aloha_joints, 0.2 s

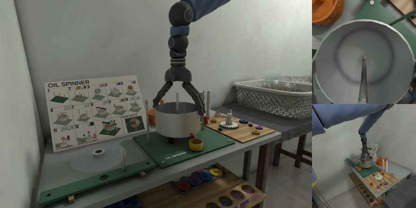R joints 107 24 -123 102 -61 8 -27, 766 -96 139, 2 0 -100, -97 -23 -2, 152, tips 0 -105 168, 15 103 169, -15 103 169. Torso joints 739. Base. Camera 348 505 353, 65 -72 -25, -75 -66 -4
[1.860, 0.419, -2.150, 1.782, -1.067, 0.138, -0.476, 1.00, 0.000, -0.105, 0.168, 0.015, 0.103, 0.169, -0.015, 0.103, 0.169, 0.739, 0.000, 0.000, 0.000]

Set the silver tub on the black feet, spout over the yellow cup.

[1.861, 0.420, -2.149, 1.782, -1.067, 0.138, -0.476, 1.00, 0.000, -0.106, 0.167, 0.015, 0.105, 0.168, -0.015, 0.105, 0.168, 0.739, 0.000, 0.000, 0.000]
